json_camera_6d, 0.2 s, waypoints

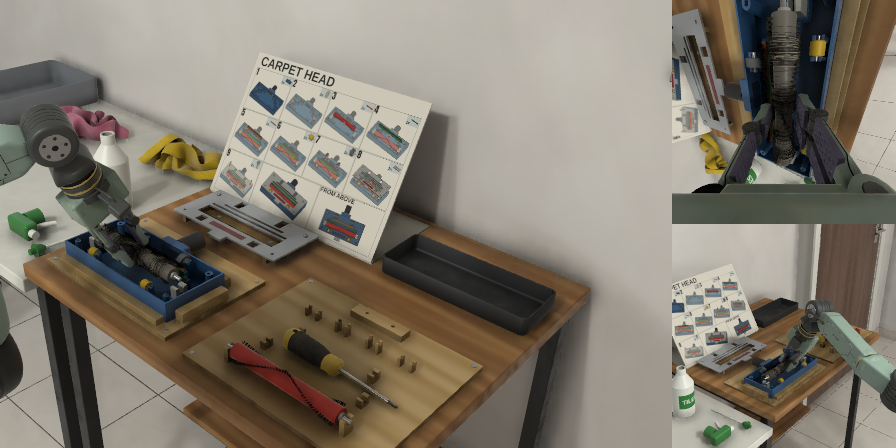R -335 33 1226, 25 63 73, -60 69 -40, 31. Base. Camera 706, 4 -87 -48
{"arm": {"position": [-0.335, 0.033, 1.226], "rotation": [0.757, 0.344, -0.555, -0.604, 0.692, -0.396], "gripper": 0.031}, "base": [0.000, 0.000, 0.000]}

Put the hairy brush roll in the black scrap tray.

{"arm": {"position": [-0.334, 0.014, 1.215], "rotation": [0.758, 0.344, -0.555, -0.604, 0.692, -0.395], "gripper": 0.021}, "base": [0.000, 0.000, 0.000]}
